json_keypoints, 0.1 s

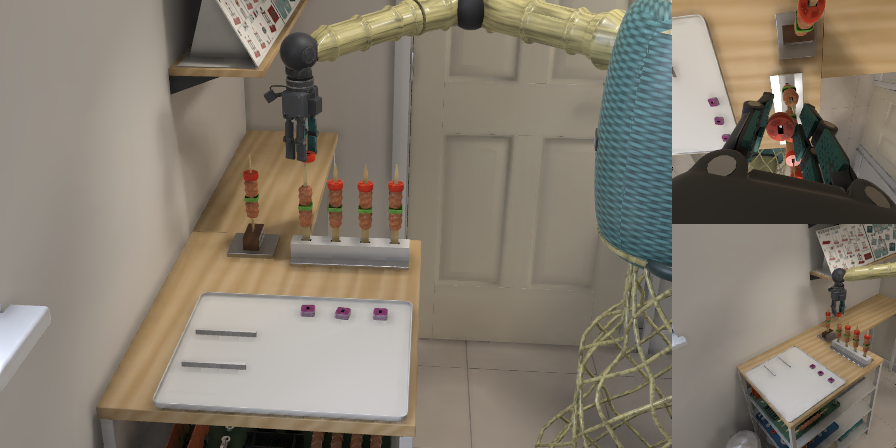R 849 -168 288, 0 0 -100, -23 -97 0, 37. Base. Camera 286 1757 1049, 22 -88 -43, -97 -24 0
{"arm": {"points": [848.6, -167.8, 408.5, 855.2, -140.1, 288.5, 841.9, -195.3, 288.5]}, "base": [0.0, 0.0, 0.000]}

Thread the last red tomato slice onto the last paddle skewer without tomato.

{"arm": {"points": [857.3, -183.9, 403.1, 862.4, -161.0, 283.2, 851.4, -206.2, 283.1]}, "base": [0.1, 0.0, 0.000]}
